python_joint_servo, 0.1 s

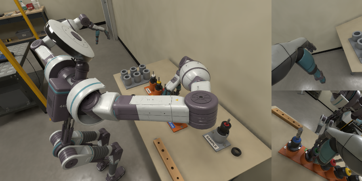R joints 139 60 -115 106 128 -98 -120, 564 -324 163, 0 -1 -100, -95 30 0, 42, tips 21 24 153, 34 87 154, 9 85 154. L joints 97 96 -48 110 88 -70 16, 603 587 330, 0 0 -100, -100 0 0, 119, tips 22 14 152, 30 -130 154, 6 -130 154. Torso joints 386. Camera -47 -740 916, 44 59 -68, 74 -66 -10
right.servo_j([2.428, 1.045, -2.005, 1.845, 2.238, -1.712, -2.096])
right.gripper.move(0.042)
right.move_thumb(0.021, 0.024, 0.153)
right.move_index(0.034, 0.087, 0.154)
right.move_middle(0.009, 0.085, 0.154)
left.servo_j([1.687, 1.676, -0.841, 1.917, 1.545, -1.223, 0.284])
left.gripper.move(0.119)
left.move_thumb(0.022, 0.014, 0.152)
left.move_index(0.030, -0.130, 0.154)
left.move_middle(0.006, -0.130, 0.154)
torso.move(0.386)

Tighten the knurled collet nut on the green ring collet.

right.servo_j([2.423, 1.113, -1.998, 1.852, 2.282, -1.583, -1.884])
right.gripper.move(0.026)
right.move_thumb(0.024, 0.055, 0.145)
right.move_index(0.032, 0.071, 0.150)
right.move_middle(0.008, 0.070, 0.148)
left.servo_j([1.684, 1.677, -0.846, 1.919, 1.543, -1.219, 0.286])
torso.move(0.389)
